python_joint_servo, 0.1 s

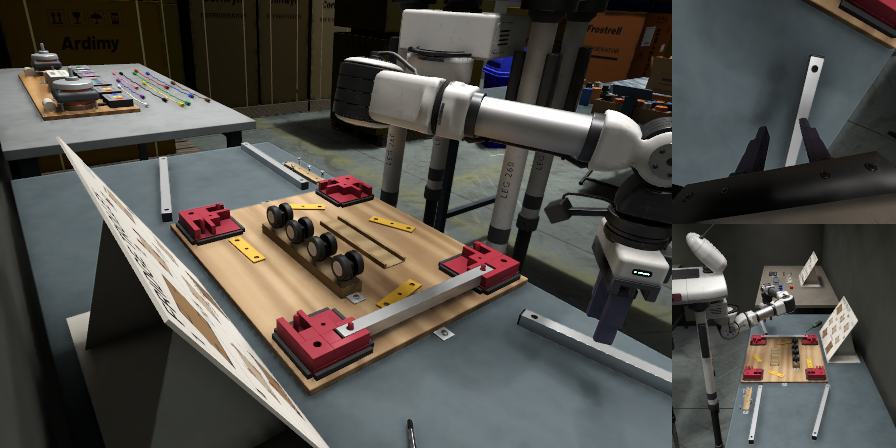R joints -6 102 -92 96 -78 87 -9, 549 429 65, 0 -1 -100, -93 -36 0, 42. Torso joints 559. Base. Camera 1132 445 420, -71 -55 -45, -63 78 5
arm.servo_j([-0.101, 1.776, -1.600, 1.680, -1.369, 1.525, -0.162])
arm.gripper.move(0.042)
torso.move(0.559)
base.move(0.000, 0.000, 0.000)

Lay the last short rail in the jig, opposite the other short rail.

arm.servo_j([-0.260, 1.775, -1.639, 1.526, -1.370, 1.516, 0.075])
